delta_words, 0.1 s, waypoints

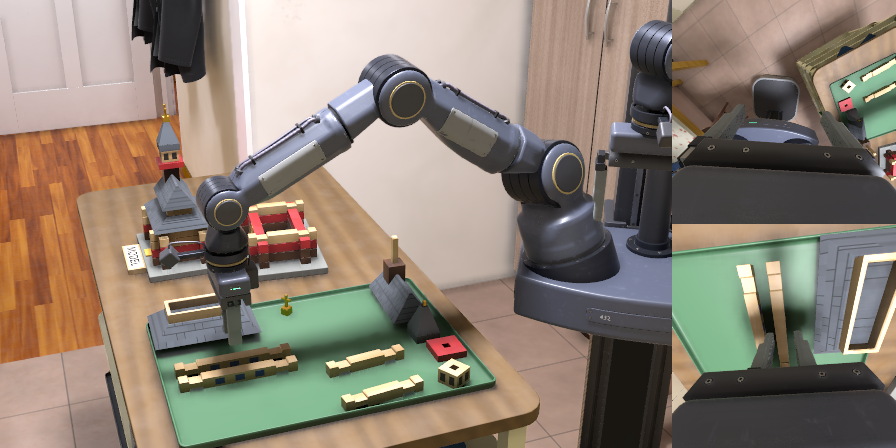R -177 773 1275, 1 100 1, -31 0 95, 28. L 409 519 1144, 0 100 0, -97 0 25, 110. Base. Camera 838, -1 42 91, 100 1 0

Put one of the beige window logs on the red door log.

R left 1 down 13 near 6 tipaway 0 L away 1 tipaway 0 B500500500
